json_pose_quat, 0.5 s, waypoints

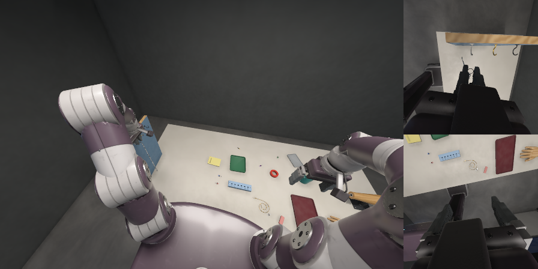R 293 -310 556, 0 0 -100, 0 -100 0, 94. L 374 465 473, 17 23 -96, 98 -15 14, 14. Base. Camera 17 20 1045, 64 16 -75, 24 -97 0
{"right": {"position": [0.293, -0.310, 0.556], "rotation": [0.000, 1.000, 0.000, -0.001], "gripper": 0.094}, "left": {"position": [0.374, 0.465, 0.473], "rotation": [0.031, -0.745, -0.651, -0.141], "gripper": 0.014}, "base": [0.000, 0.000, 0.000]}

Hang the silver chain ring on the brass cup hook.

{"right": {"rotation": [0.000, 1.000, 0.000, 0.000]}, "left": {"position": [0.387, 0.470, 0.473], "gripper": 0.000}}
